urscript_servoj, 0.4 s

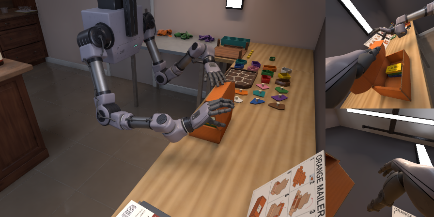R joints 22 19 85 138 -30 -108, 685 -212 1053, 88 46 -14, 13 7 99, 89, tips 15 -5 124, 25 98 125, 5 99 126, -15 98 122, -39 97 106. L joints 17 0 123 44 -95 -33, 510 125 983, 21 -28 -94, -53 77 -35, 27, tips 56 -104 75, 30 -139 101, 5 -152 103, -20 -147 95, -44 -122 85. Torso joints 439. Base. Camera 851 -1022 1551, -42 75 -51, 88 48 0
servoj([0.3778, 0.3266, 1.4763, 2.4021, -0.5220, -1.8829]) # right
rq_move(20) # right
set_thumb([0.015, -0.005, 0.124]) # right
set_index([0.025, 0.098, 0.125]) # right
set_middle([0.005, 0.099, 0.126]) # right
set_ring([-0.015, 0.098, 0.122]) # right
set_little([-0.039, 0.097, 0.106]) # right
servoj([0.2947, 0.0015, 2.1444, 0.7631, -1.6614, -0.5719]) # left
rq_move(184) # left
set_thumb([0.056, -0.104, 0.075]) # left
set_index([0.030, -0.139, 0.101]) # left
set_middle([0.005, -0.152, 0.103]) # left
set_ring([-0.020, -0.147, 0.095]) # left
set_little([-0.044, -0.122, 0.085]) # left
set_torso([0.439])
set_base([0.000, 0.000, 0.0000])

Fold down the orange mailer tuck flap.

servoj([0.3765, 0.3275, 1.4783, 2.4018, -0.5211, -1.8815]) # right
rq_move(19) # right
set_thumb([0.015, -0.006, 0.124]) # right
set_index([0.025, 0.099, 0.125]) # right
set_little([-0.039, 0.096, 0.106]) # right
servoj([0.3593, 0.0095, 2.0389, 0.7489, -1.7412, -0.6154]) # left
rq_move(180) # left
set_thumb([0.055, -0.104, 0.075]) # left
set_index([0.030, -0.143, 0.096]) # left
set_ring([-0.020, -0.143, 0.099]) # left
set_little([-0.044, -0.122, 0.086]) # left
set_base([0.000, 0.000, 0.0002])
